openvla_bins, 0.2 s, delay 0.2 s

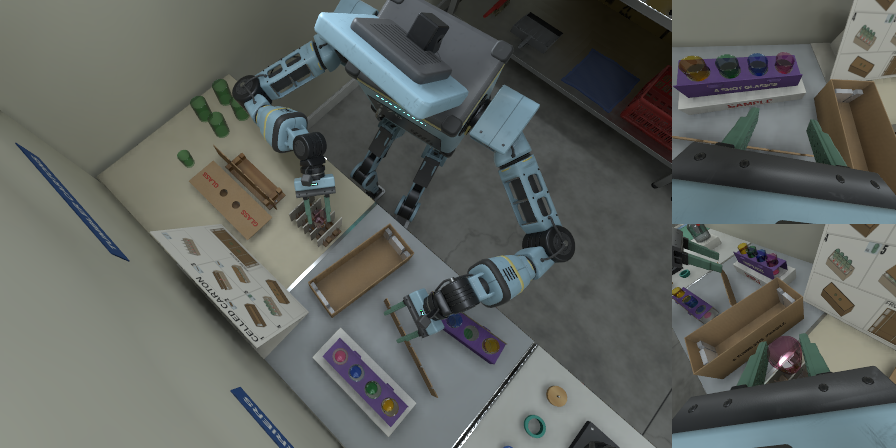R -49 -17 1112, 11 94 32, -99 13 -4, 43. L 161 275 1040, -66 49 56, -40 -87 29, 68. Base. Camera 2054, 0 -32 -95

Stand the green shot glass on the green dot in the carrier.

128 128 128 128 128 128 81 128 128 128 128 128 128 157 127 124 107
